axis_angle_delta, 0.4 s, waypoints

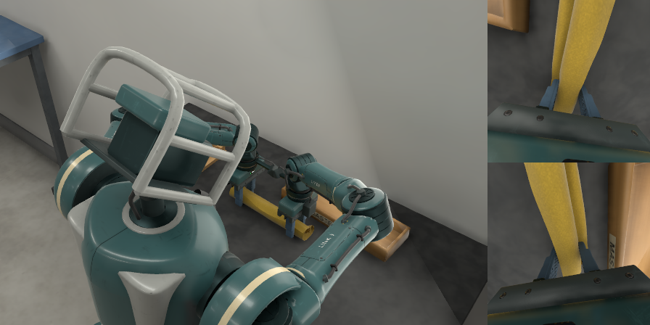R 481 47 16, 0 1 -100, 100 7 0, 37. L 469 225 15, -1 1 -100, -100 -7 1, 37. Base. Camera -311 -545 1050, 55 54 -64, 71 -71 1

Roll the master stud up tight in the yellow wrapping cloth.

right position: 0.0 0.0 2.0; rotation: 0.81 0.55 -0.21 0.1; gripper: 0.0
left position: 0.0 0.0 2.1; rotation: -0.54 0.35 -0.77 0.5; gripper: 0.0
base: 0.0 0.0 0.0
